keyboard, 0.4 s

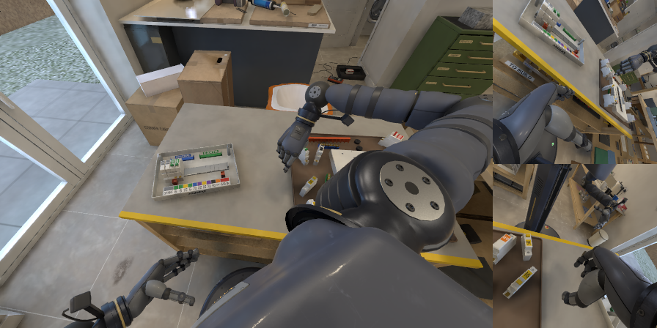R 152 487 378, -1 100 0, -60 0 -80, 38, tips 15 10 124, 15 83 125, 6 43 74, -10 40 66, -21 39 60. L -133 519 56, 98 18 9, 16 -42 -89, 96, tips 15 12 123, 21 -106 124, 4 -106 125, -13 -107 122, -28 -104 102. Base. Head -43 53. Camera 635, 0 80 61, 100 0 0

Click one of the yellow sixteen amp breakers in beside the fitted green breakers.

R> d72 f17 s23 e8
